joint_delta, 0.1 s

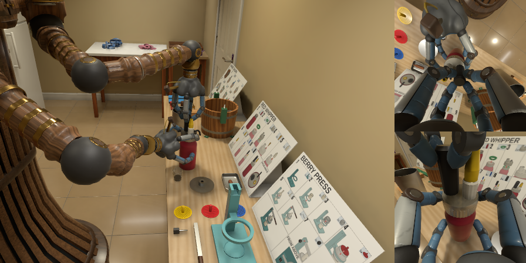R joints 27 71 -123 107 153 40 59, 670 176 128, 62 71 -33, 37 -64 -67, 96, tips 0 -58 178, 58 1 178, 4 57 178, -56 -5 178. L joints -54 81 87 106 -82 -95 -57, 667 201 253, 0 0 -100, -99 10 0, 28, tips 0 23 180, 25 0 179, 0 -25 179, -23 0 179. Torso joints 396. Base. Camera 725 -922 783, -1 88 -47, 100 4 6

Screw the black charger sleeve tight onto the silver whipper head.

R503496501498491498502485t502520494i471481489m478472490r527523490 L500502502500499502483482t500486492i478500488m500521488r519500488 B500500500
